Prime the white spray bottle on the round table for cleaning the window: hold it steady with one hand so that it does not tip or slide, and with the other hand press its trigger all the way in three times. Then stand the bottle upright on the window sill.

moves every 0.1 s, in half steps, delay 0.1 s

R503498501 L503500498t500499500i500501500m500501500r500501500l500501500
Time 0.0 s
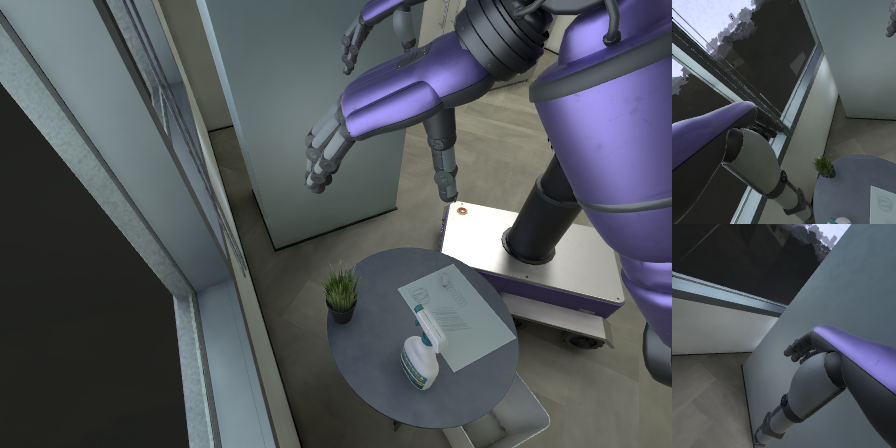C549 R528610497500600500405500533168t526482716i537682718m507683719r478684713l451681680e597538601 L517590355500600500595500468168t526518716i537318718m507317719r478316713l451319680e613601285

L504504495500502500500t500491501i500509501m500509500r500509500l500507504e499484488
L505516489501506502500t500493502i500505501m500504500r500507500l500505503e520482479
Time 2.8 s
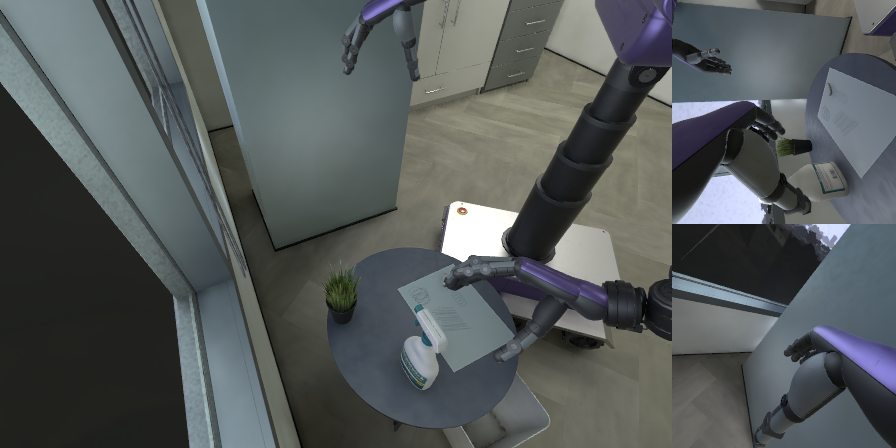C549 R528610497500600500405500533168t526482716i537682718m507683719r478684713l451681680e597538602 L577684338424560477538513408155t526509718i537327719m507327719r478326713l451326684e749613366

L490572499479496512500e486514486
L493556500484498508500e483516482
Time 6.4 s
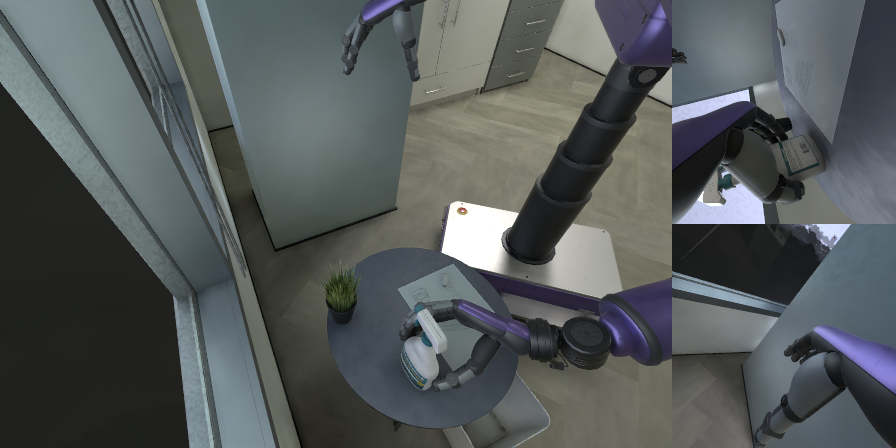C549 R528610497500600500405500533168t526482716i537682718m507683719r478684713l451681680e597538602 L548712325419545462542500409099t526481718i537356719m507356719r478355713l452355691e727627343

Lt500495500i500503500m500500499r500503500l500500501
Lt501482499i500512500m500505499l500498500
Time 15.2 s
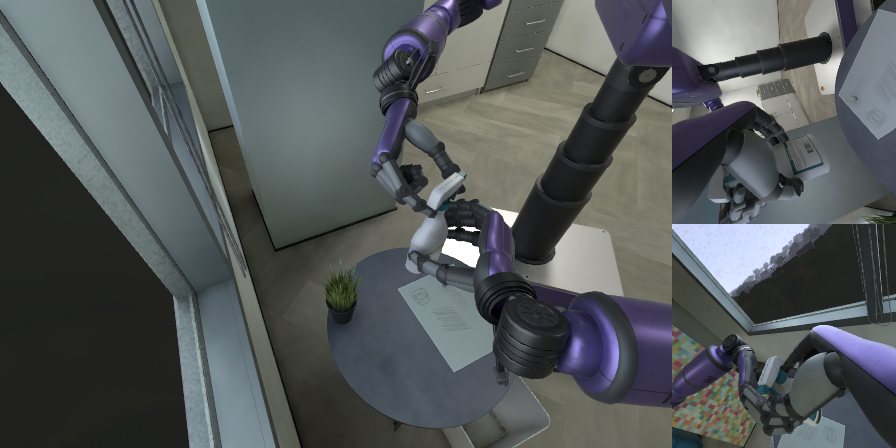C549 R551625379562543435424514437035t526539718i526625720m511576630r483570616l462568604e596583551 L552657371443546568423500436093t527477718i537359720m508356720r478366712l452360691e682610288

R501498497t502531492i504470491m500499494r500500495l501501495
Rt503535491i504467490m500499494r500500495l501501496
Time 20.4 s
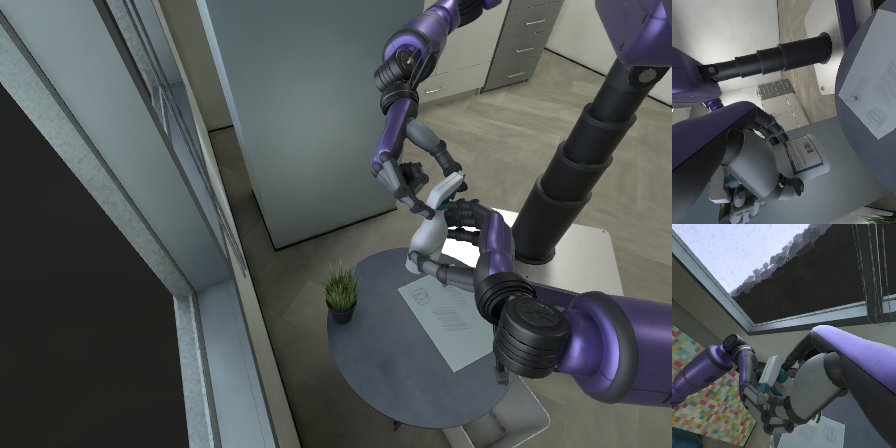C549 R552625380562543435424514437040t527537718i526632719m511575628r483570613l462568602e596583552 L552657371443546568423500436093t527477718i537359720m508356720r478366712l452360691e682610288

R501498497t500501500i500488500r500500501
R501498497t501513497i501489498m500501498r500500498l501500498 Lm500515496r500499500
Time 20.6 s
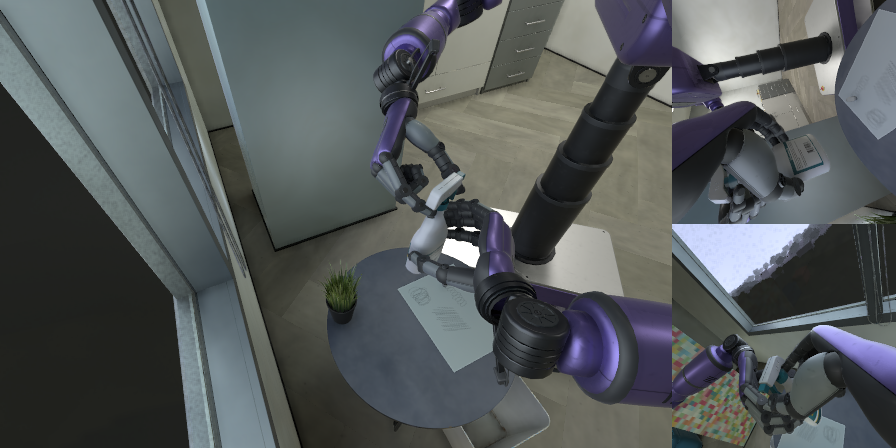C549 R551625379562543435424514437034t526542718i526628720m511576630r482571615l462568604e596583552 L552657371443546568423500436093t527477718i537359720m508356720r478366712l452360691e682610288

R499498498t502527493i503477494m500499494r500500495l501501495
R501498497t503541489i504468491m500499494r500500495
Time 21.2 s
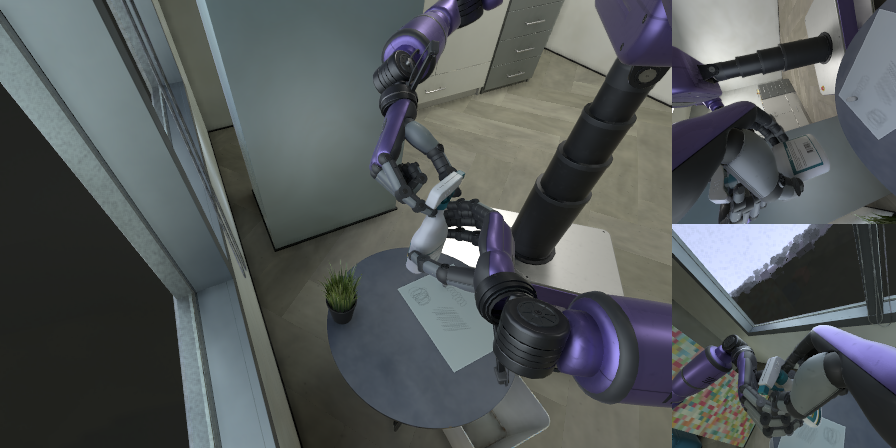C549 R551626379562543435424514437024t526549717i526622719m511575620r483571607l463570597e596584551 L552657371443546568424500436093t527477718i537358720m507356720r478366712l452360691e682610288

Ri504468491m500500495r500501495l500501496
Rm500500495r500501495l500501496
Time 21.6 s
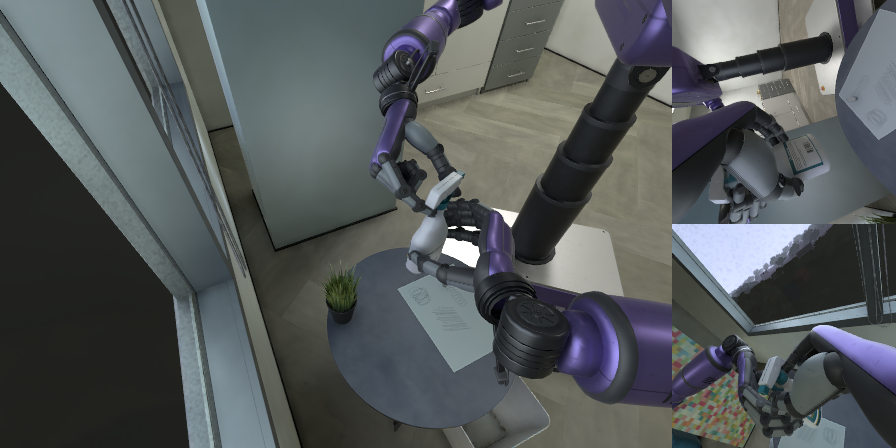C549 R551625379562543434424513437024t526549717i526622719m511575614r483572601l462572591e596584551 L552657371443546568423500436093t527477718i537358720m507356720r478366712l452360691e682610288

Rm500502498r499502498l500501498
Rm500503498r499503499l500501499
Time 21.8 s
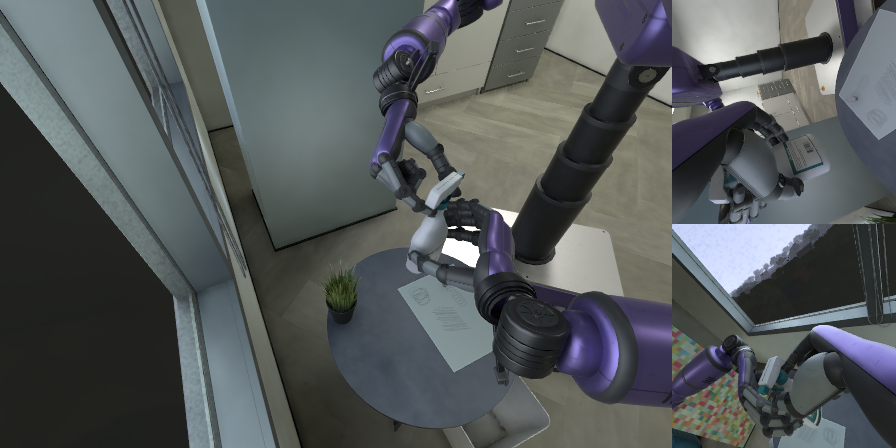C549 R551625379562543434424513437024t526549717i526622719m511577611r483572599l462572590e596584551 L552657371443546568423500436093t527477718i537358720m507356720r478366712l452360691e682610288

hold
Rt504525493i504476494m500501499
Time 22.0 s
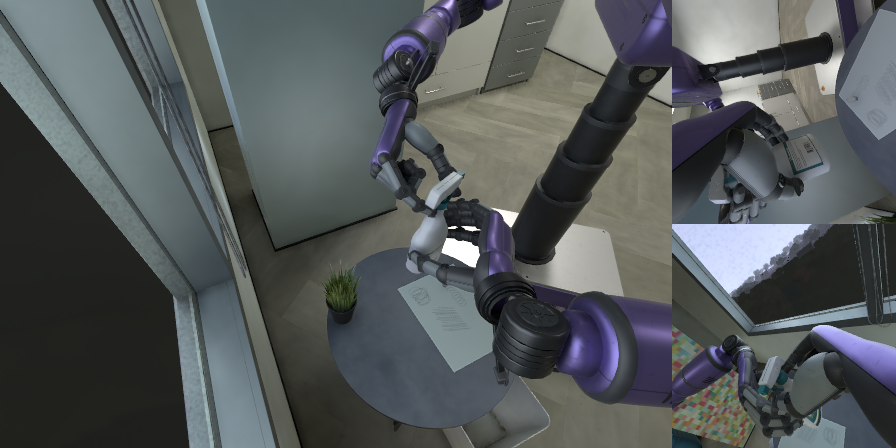C549 R551625379562543434424513437025t526549717i526622719m511579610r482574599l461573589e597584551 L552657371443546568423500436093t527477718i537358720m507356720r478366712l452360691e682610288

R504496502t501508498i501492498m500499501r500499500
R505496504t500499500i500501500m500498501
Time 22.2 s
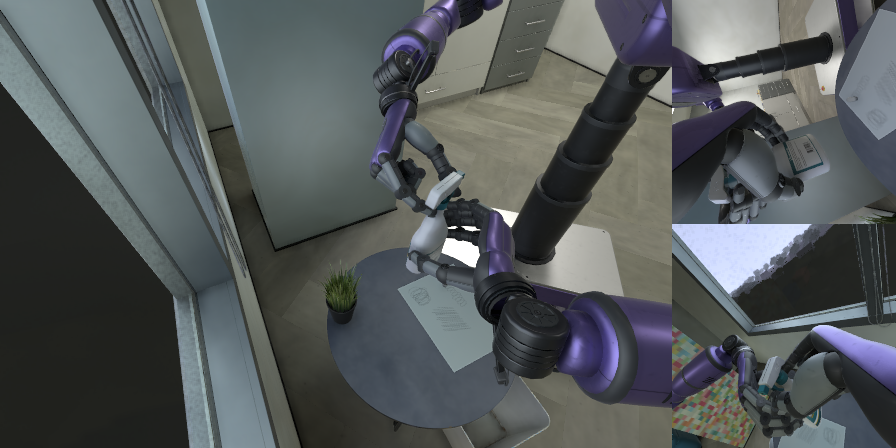C549 R551625379562543434424513437026t526549717i526622719m511579610r482574599l461573589e597584551 L552657371443546568423500436093t527477718i537358720m507356720r478366712l452360691e682610288

R506496506t500498500i500502500
R506496506t500499500i500501500 Lr500499500
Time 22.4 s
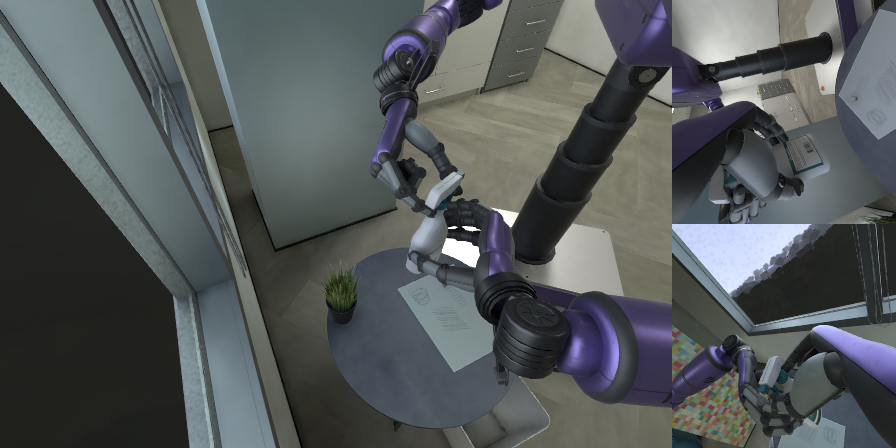C549 R551625379562543434424514437032t525544718i526626719m511578611r483573599l461573589e596584551 L552657371443546568423500436093t527477718i537359720m507356719r478366712l452360691e682610288

R497492509t500501499i500500499
R486486519t500488500i500508500m500499509r500499503l500500505
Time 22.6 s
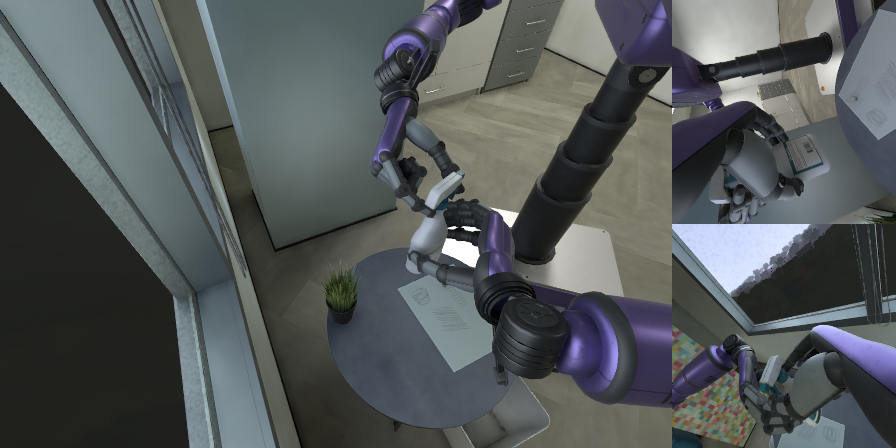C549 R551625380562543435424514437035t525542718i526629719m511577611r483573599l461573589e596583552 L552657371443546568423500436093t527477718i537359720m507356719r478366712l452360691e682610288

R468474535t501476500i501519500m500499510r500497511l501496509 Lm501515497r500501500
R457466548t501471499i501525500m500500511r501498510l502494508
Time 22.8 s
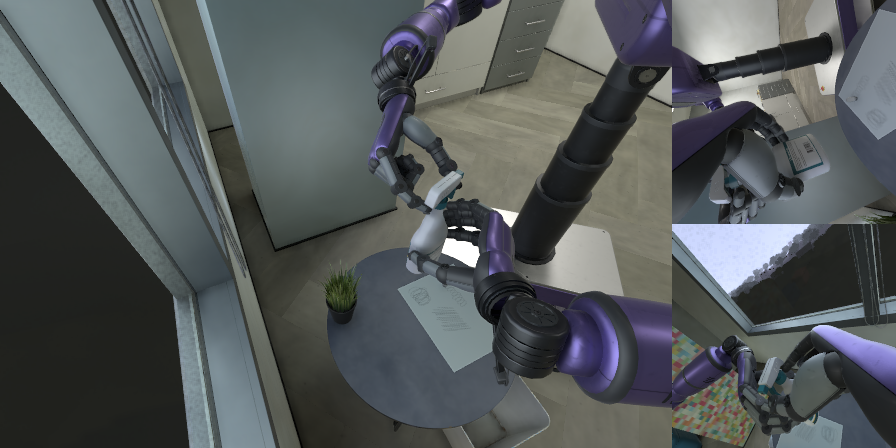C549 R549623382562543434424514437043t525536718i526633719m511576616r483572601l461573592e596583553 L552657371443546568423500436093t527477718i537359720m507356719r478365712l452360691e682609288

R447460557t501483500i501513500m499500510r500499506l501497507 L494492494501496502500
R444458561t500495500i500502500m499500508r500500504l500501505 L482490488501492502500
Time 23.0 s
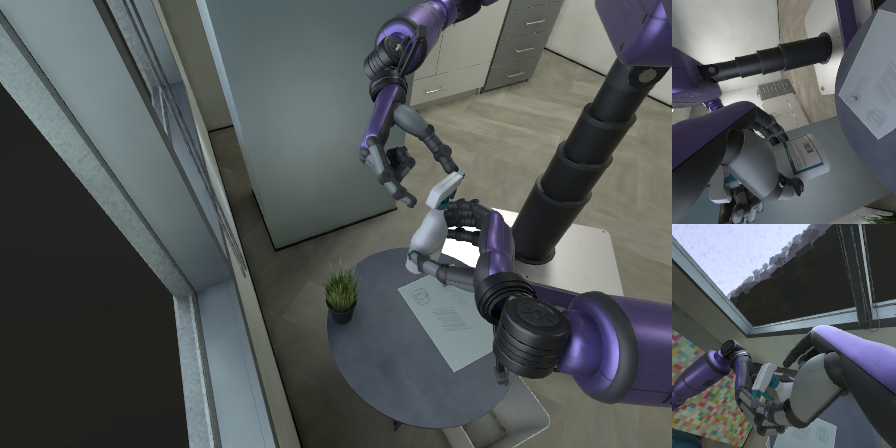C549 R543620388562543434424514437071t526516717i526651719m511576622r483571609l462568598e596581556 L552657371443546568424500436093t527477718i537359720m508356719r478366712l452360691e682610288

R448458559m500500505r499500504l501501505e491482501 L466488477500486500500
R455464552m500500502l501500503e492484496 L451486470500478500500
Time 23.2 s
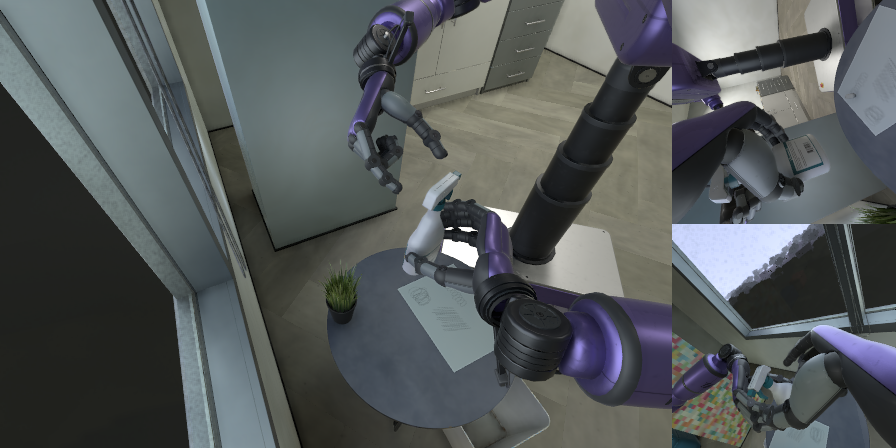C549 R537615395562543434424514437073t526514718i527650719m511576628r483570611l462569601e595579558 L549656369440546566426500433093t527477718i537359720m508356719r478366712l452360691e683610288

R465472538m500500501r500500504l501499502e495490489 L437484463501472502500
R479480523m500500501 L428482457501468502500
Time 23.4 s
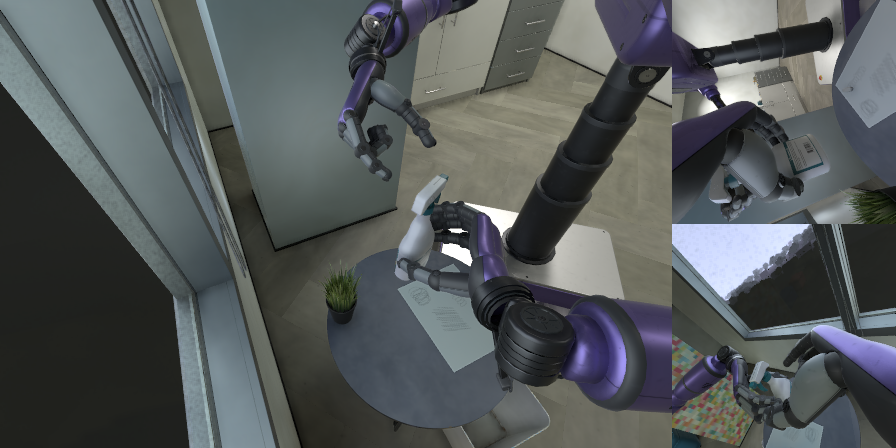C549 R532612400562543435424514437072t526515718i526649719m511576629r482570613l462569603e594576560 L542655366435546560433500426093t527477718i537359720m508356719r478366712l452360691e682611289

R492490510 L423480453501466502500
L422478451502466503500e472514504
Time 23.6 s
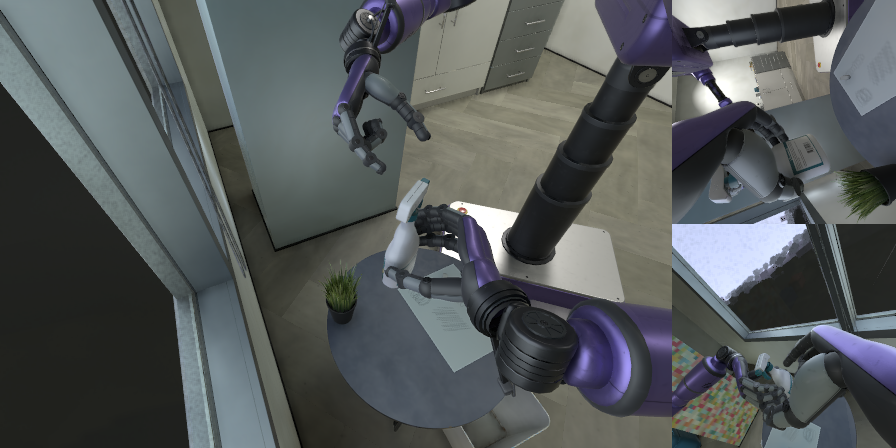C549 R530610402562543435424514437072t526515718i526649719m511576630r483570615l463568604e594575561 L533654360428547552442501419093t527477718i537359720m508356719r478366712l452360691e682612290

L423478453502466503500
L421478454501466504500
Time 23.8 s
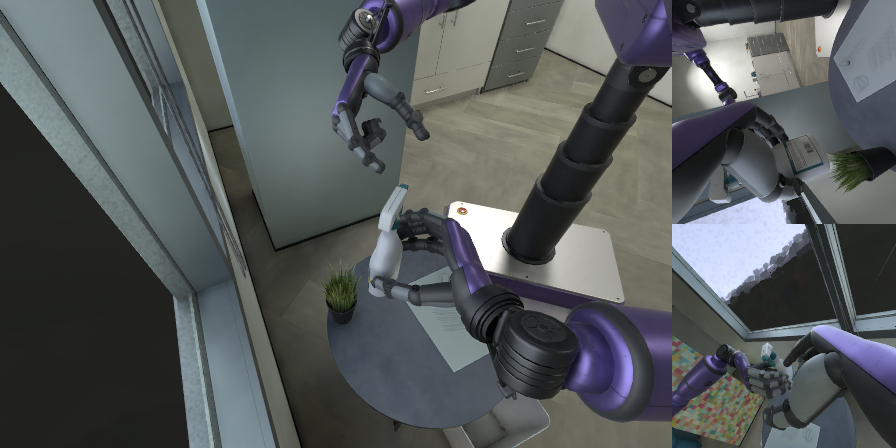C549 R529610403562543435424514437072t526515718i526649719m511576630r483570615l463568604e594575561 L524652354423546543452502412093t527477718i537359720m508356719r478366712l452360691e680613290

L421478454501466504500
L421478454501464504500e463508498
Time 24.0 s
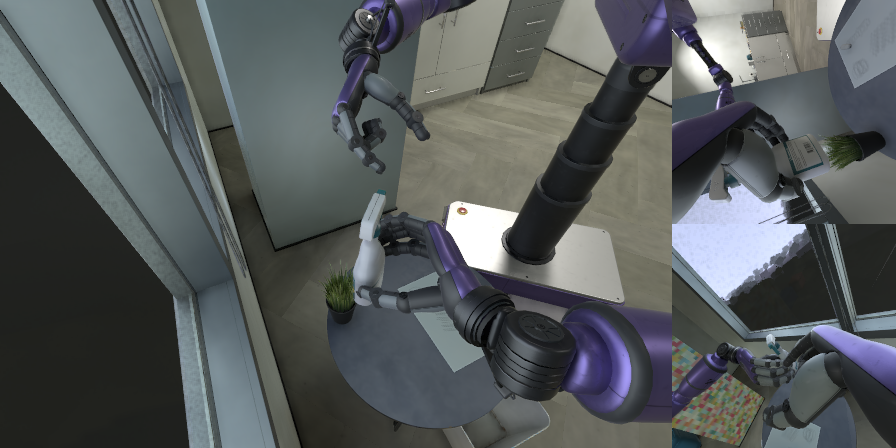C549 R530610402562543435424514437072t526515718i526649719m511576630r483570615l463568604e594575561 L514651349418547533464502407093t527477718i537359720m508356719r478366712l452360691e678614291

L421478454499464503500e462504494
L422478456501466504500e456506496
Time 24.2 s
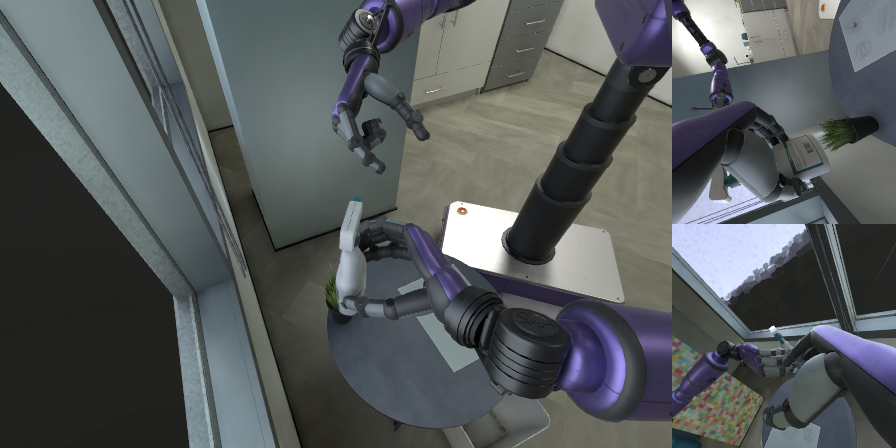C549 R530610402562543435424514437072t526515718i526649719m511576630r483570615l463568604e594575561 L505649343415547522476502403093t527477718i537359720m508356719r478366712l452360691e676615291

L422476456501466504500e452504496
L421478454501466504500e447500492
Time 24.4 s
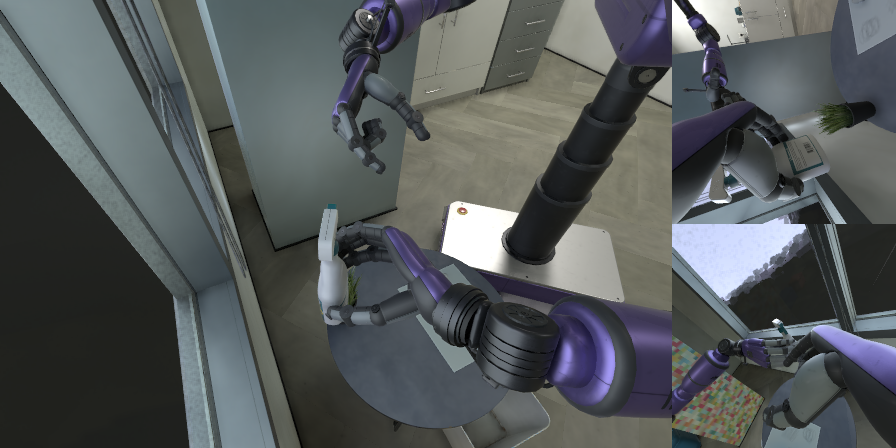C549 R530610402562543435424514437072t526515718i526649719m511576630r483570615l463568604e594575561 L495648338413548511489502401093t527477718i537359720m508356719r478366712l452360691e672615290

L420476455499466506500
L421478457499468506500
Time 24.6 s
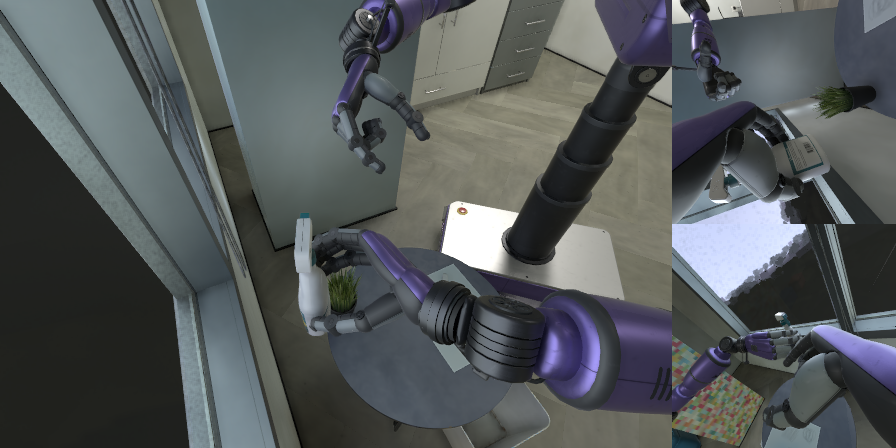C549 R530610402562543435424514437072t526515718i526649719m511576630r483570615l463568604e594575561 L486646332412548499502502400093t527477718i537359720m508356719r478366712l452360691e668614288

L422478458502472506500t502465495m499513498r500499500
L426484461502474506500
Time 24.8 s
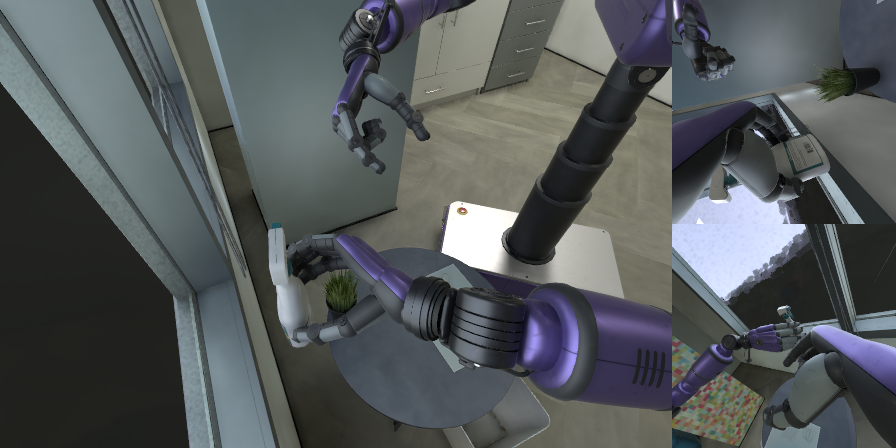C549 R530610402562543434424514437072t526515718i526649719m511576630r483570615l463568604e594575561 L476645326413548488515501401093t527477718i537359720m508356719r478366712l452360691e663612286

L428492464499478506500
L430498467499482506500r500501500
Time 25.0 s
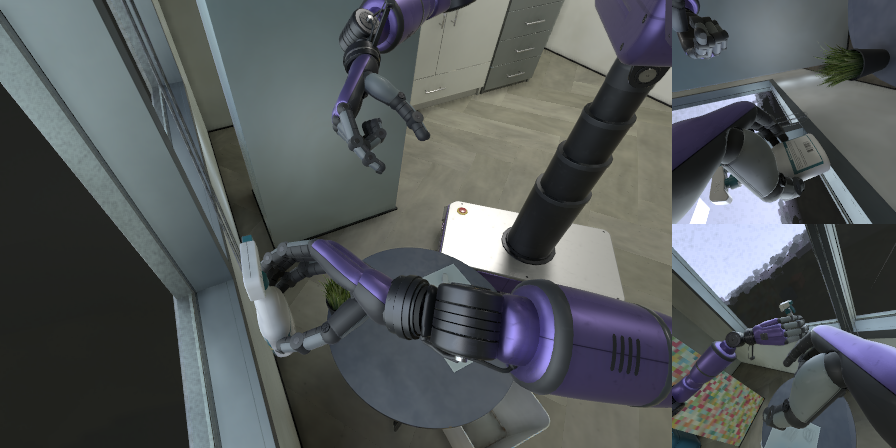C549 R530610402562543434424514437072t526515718i526649719m511576630r483570615l463568604e594575561 L468645321415548479525502403093t529477718i537358720m507356720r478365712l452360691e657612285

L435502471499484506500
L439506473501488504500t498465494
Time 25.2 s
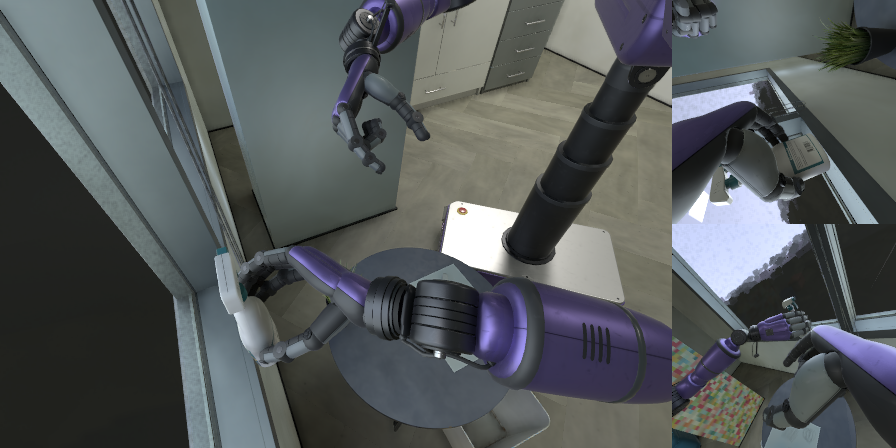C549 R529610402562543434424514437072t526515718i526649719m511576630r483570615l463568604e594575561 L459646317417548473532501405093t529476718i537358720m507356720r478366712l452360691e650613286

L444508477501492504500r500499500
L449510481499494506500
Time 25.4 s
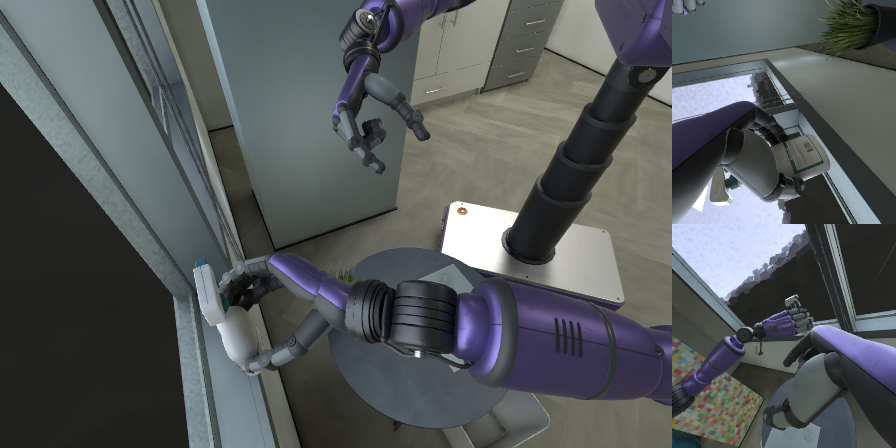C549 R530610402562543434424514437072t526515718i526649719m511576630r483570615l463568604e594575561 L452648314418549469537502407093t529476718i537358720m507356720r478366712l452360691e644615288

L462508487499496506500
L477502491501496504500t497465494m501513497r500501500e459516522
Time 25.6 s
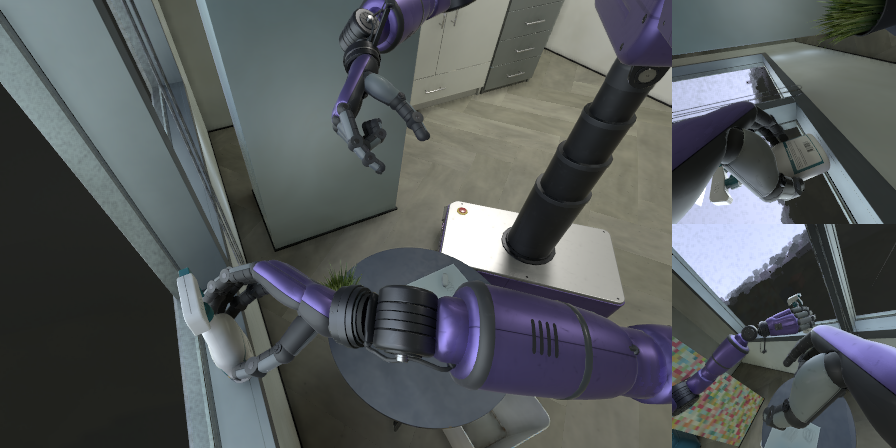C549 R529610402562543434424514437072t526515718i526649719m511576630r483570615l463568604e594575561 L447650312419548466539502408093t529476718i537358720m507356720r478365712l452360691e638616290

L492494496
hold
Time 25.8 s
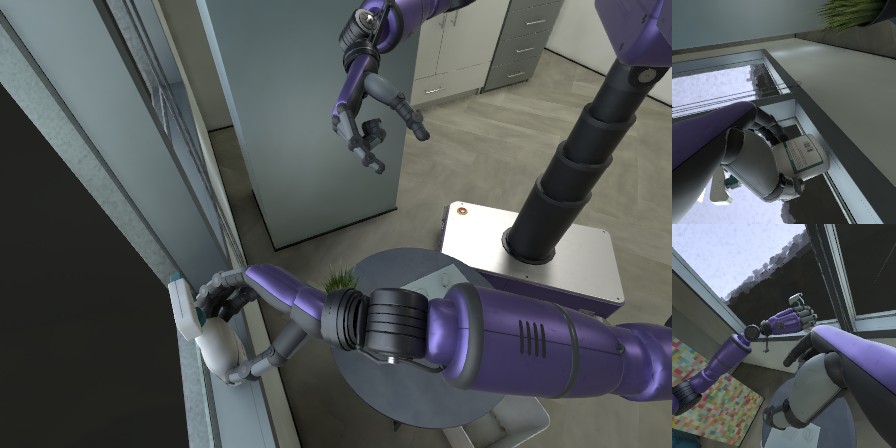C549 R529610402562543435424514437072t526515718i526649719m511576630r483570615l463568604e594575561 L444651311419548465541502409093t528476718i537358720m507356720r478366712l452360691e635617291

Lr500499500
hold
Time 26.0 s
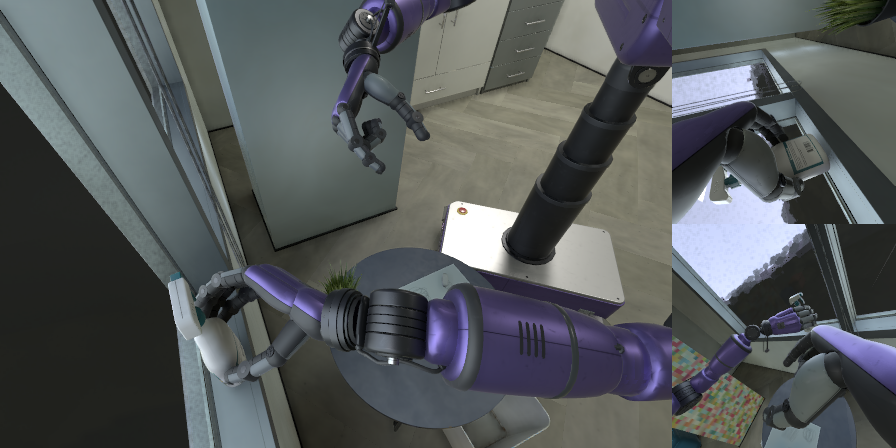C549 R530610402562543435424514437072t526515718i526649719m511576630r483570615l463568604e594575561 L444651311419548466540502408093t528476718i537358720m507356720r478366712l452360691e635617292

L503494501498500504500
Lt497466494r500501500
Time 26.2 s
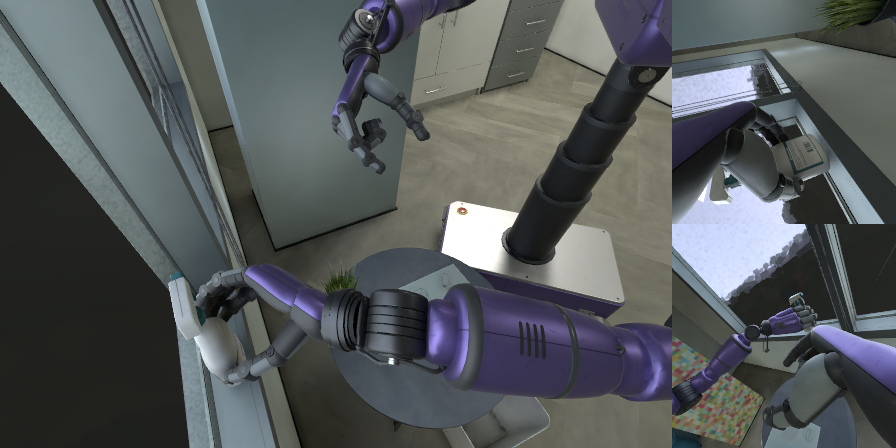C549 R529610402562543435424514437072t526515718i526649719m511576630r483570615l463568604e594575561 L444651311419547466540502408093t528476718i537358720m507356720r478365712l452360691e635617291

L503496501
L502498499
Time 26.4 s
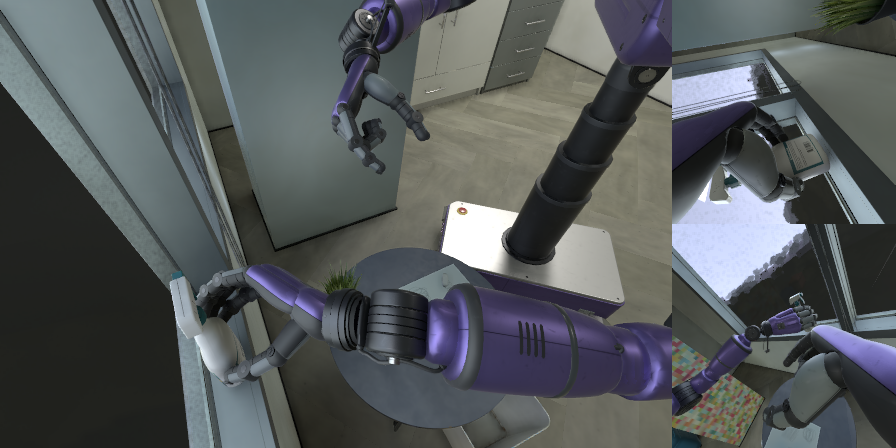C549 R530610402562543435424514437072t526515718i526649719m511576630r483570615l463568604e594575561 L444651311418546465540502408093t528476718i537358720m507356720r478366712l452360691e636617292

L502504499499502503500
L502506499498502504500
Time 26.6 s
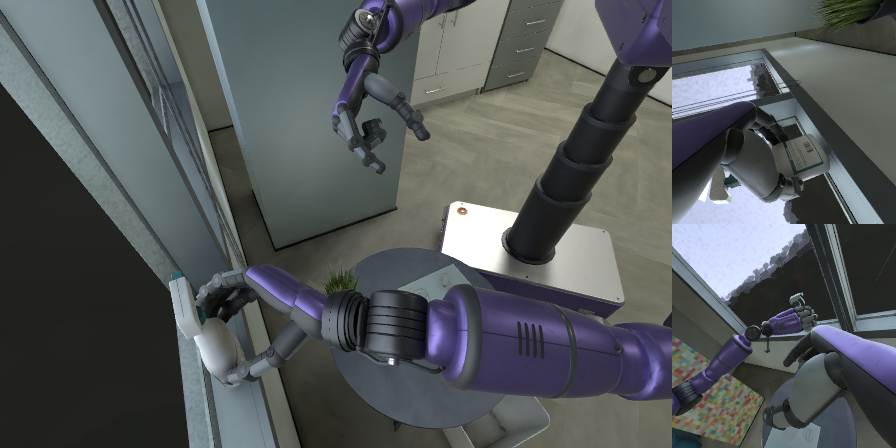C549 R530610402562543435424514437072t526515718i526649719m511576630r483570615l463568604e594575561 L444651311418546465540502408093t527476718i537358720m507355720r478366712l452360691e636618292

L502506499
L503504501
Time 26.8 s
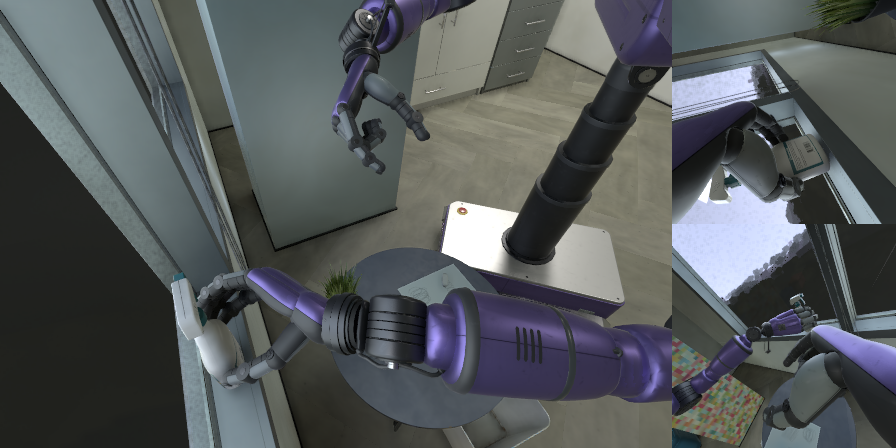C549 R530610402562543435424514437072t526515718i526649719m511576630r483570615l463568604e594575561 L444653311418545466539502408093t527476718i537358720m507355720r478366712l452360691e636617291

L504504499
L504508499
